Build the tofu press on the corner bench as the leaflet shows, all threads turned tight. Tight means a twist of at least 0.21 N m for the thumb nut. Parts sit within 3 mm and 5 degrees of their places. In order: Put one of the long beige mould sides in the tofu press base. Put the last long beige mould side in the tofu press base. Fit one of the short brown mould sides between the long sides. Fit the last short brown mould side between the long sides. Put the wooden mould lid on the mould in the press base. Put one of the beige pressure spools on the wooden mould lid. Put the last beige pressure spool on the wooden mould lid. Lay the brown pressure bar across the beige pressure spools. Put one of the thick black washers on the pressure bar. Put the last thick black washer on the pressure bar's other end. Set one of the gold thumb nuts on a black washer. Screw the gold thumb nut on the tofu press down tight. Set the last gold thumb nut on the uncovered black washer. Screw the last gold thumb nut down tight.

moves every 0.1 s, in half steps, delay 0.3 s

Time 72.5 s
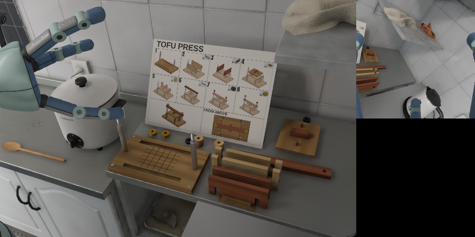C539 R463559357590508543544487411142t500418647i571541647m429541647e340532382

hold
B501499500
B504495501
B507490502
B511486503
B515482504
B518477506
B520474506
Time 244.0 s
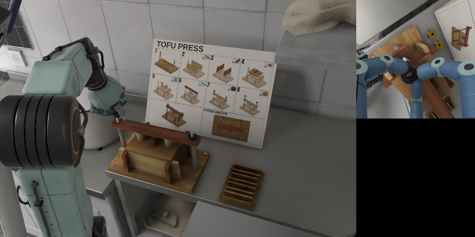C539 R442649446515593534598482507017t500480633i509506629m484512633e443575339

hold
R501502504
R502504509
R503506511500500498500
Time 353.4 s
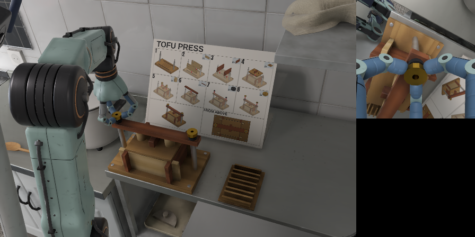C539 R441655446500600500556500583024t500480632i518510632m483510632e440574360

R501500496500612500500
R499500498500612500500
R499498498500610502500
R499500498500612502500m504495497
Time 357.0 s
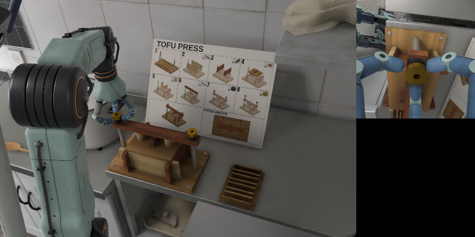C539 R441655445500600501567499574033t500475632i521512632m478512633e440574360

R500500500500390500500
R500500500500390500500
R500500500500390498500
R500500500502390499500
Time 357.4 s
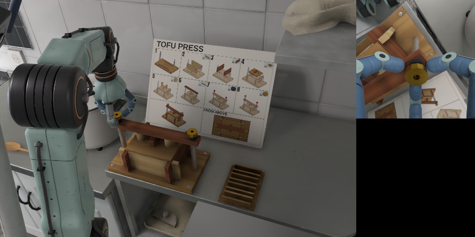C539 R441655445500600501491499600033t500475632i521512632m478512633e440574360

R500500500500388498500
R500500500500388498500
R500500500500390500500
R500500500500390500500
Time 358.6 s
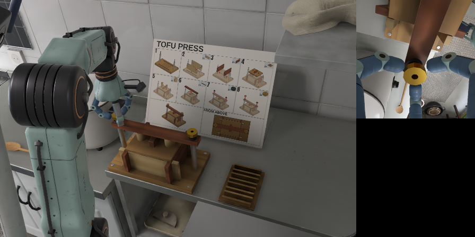C539 R441655446499600500446500416033t500475632i521512632m478512633e440574360

hold
R500500500500500500500
hold
Rt500505500i496498500m505497500
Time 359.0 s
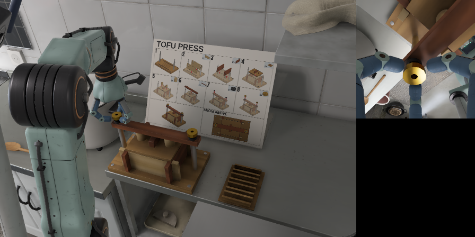C539 R441655445500600500477500403033t500475632i521512632m478512633e440574360

hold
Rt500505500i496498500
Rt500499500m501500499
Rt500501498i498499498m504498497
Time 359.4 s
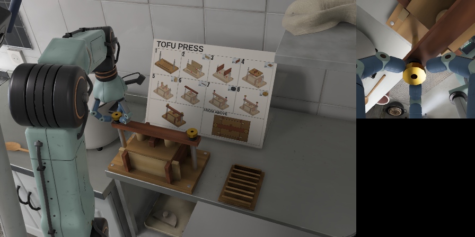C539 R441655445500600500477500403030t500477633i520511632m480511633e440574360

Rt500503497i496498497m506496496
Rt500506497i494497496m508495495
Rt500504498i496498498m506496497
R500498500500508500500t500503499i498499499m504498498
R500498500500530500500
R500500500500556500500
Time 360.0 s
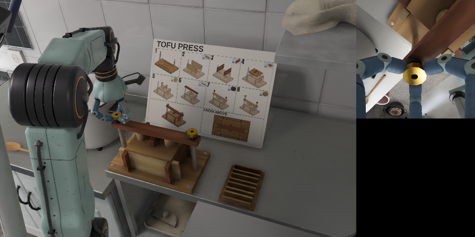C539 R440655445500600500476500403024t500478632i517510631m483510632e440574360

R500500498500584502500m504497497
R502500499500602502500
R502500499500610500500i496498498m504496497
R500500498498610500500t500504498m506495496
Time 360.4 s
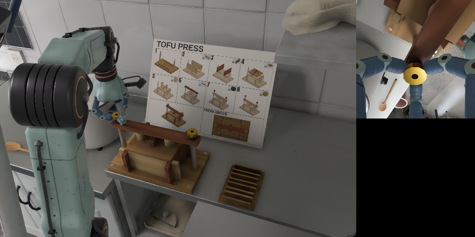C539 R440655445500600500449500414025t500478632i517510632m483510632e440574360

R500500498498612501500i495497497
R502500500500612502500
R502500499500610500500t500504498m507495496
R500500498500610500500
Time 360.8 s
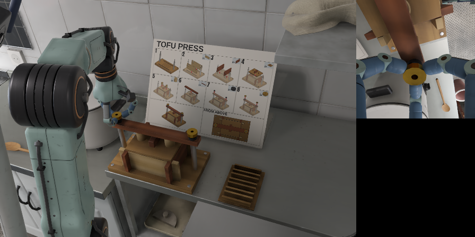C539 R440655445500600500402500478025t500478632i517509631m482510632e440574360

R500500498498612501500
R500498498498610501500
R500500498500612500500
R500500498500610500500
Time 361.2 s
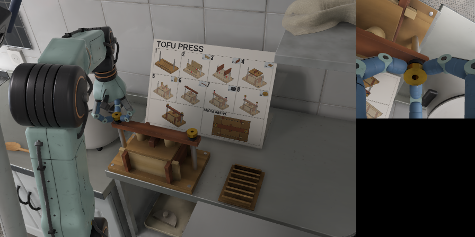C539 R440655446501600501418500557024t500479632i517510631m483510632e440574360

R501498496500610502500
R500500498500610502500
R500500498500610500500m506493495
R500498498498610500500
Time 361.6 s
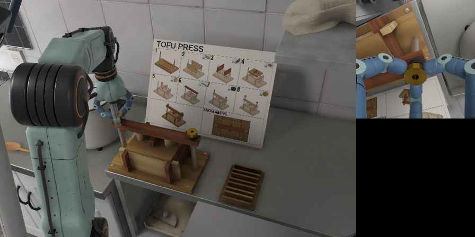C539 R441655446500600500487500599024t500479632i517510632m483511632e440574361

R500500498498610501500
R500500498500612502500
R499498498500612500500m505495497
R499498498500610500500
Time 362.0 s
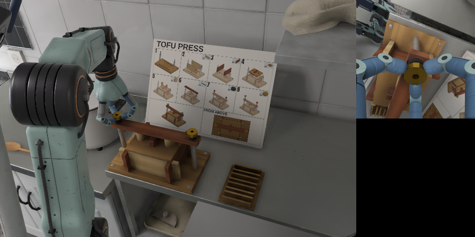C539 R441655446500600499564500577024t500479632i517510632m483510632e440574361

R499500498500610500500
R499500498500612500500
R500500500500610502500
R500500500500610502500
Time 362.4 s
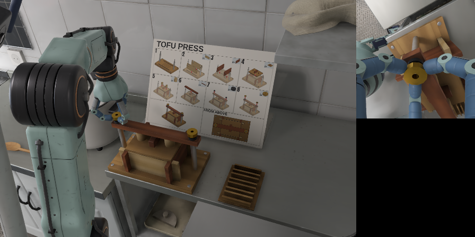C539 R441655446500600500600500505024t500479632i518509632m483509632e440574361

R500498500498612500500
R500500500498604500500
R500500500500582500500
R500498500500554500500
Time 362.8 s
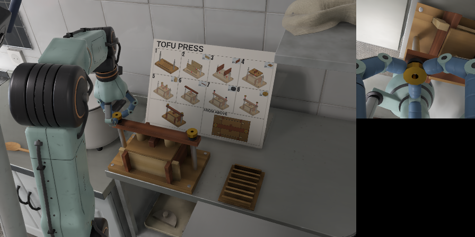C539 R441655445499600500571500430024t500478632i517509631m483509632e440574360

R500500500500526500500t500503499i497499499m503498498
hold
hold
Rt500503498
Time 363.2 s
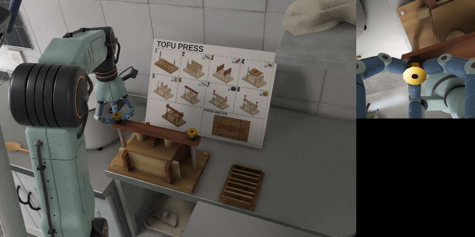C539 R441655445500600500526500403024t500478632i517509631m483509632e440574360

Rt500502499i498499499m502498499
Rt500501500i499500500m501500500
Rt500498500i502501500m499501500
Rt500496500i503502500m497502500
hold
Rt500498500i502501500
Rm498501500
Rt500501500i501501500m499501500
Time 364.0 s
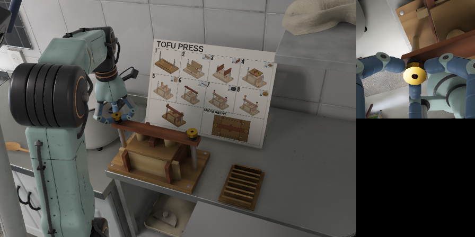C539 R441655445500600500525500403030t500475632i519511632m481510632e440574360

R500500500500492500500m499501500
R500500500500470500500
R500500500500444500500i501501501m500501500
R500500500500416500500
R500500500502398500500
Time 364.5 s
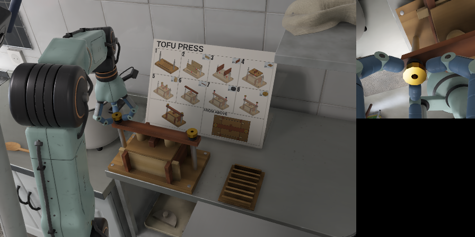C539 R441655445500600500527500404033t500475632i521512632m479512633e440574360

R500500500502390500500
R500500500500390498500
R500500500500390498500
R500500500500390500500
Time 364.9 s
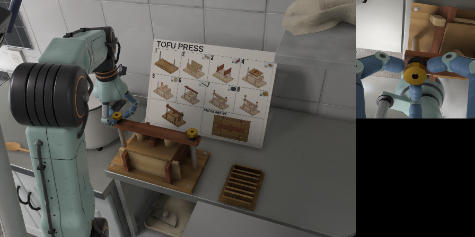C539 R441655445499600500575500434033t500475632i522513633m479512633e440574360

R500500500500388500500
R500500500502388500500
R500500500502390500500
R500500498500390498500
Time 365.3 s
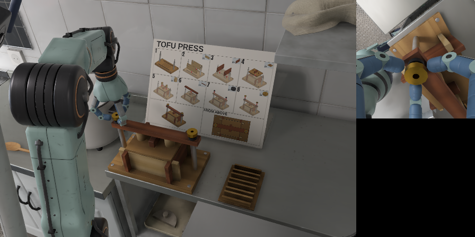C539 R441655445500600500599500510033t500475632i522513633m479512633e440574361

R500500500500390498500
R500500500500390500500
R500500500500390500500
R500500500500388500500
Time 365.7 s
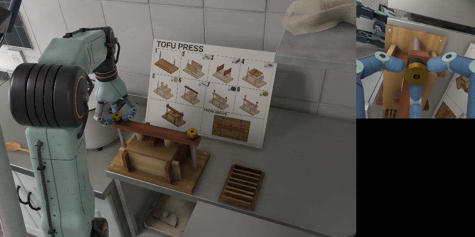C539 R441655445500600500559500581034t500475632i522513633m479512633e440574360

R500500500502390500500
R500500500502390499500
R500500500500390498500
R500500500500388498500
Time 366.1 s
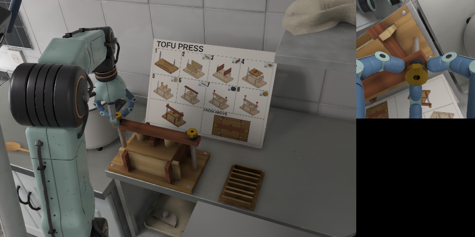C539 R441655445500600500481500598034t500475632i522513633m479512633e440574360

R500500500500390500500
R500498500500390500500
R500500500502390500500
R500500500502390499500
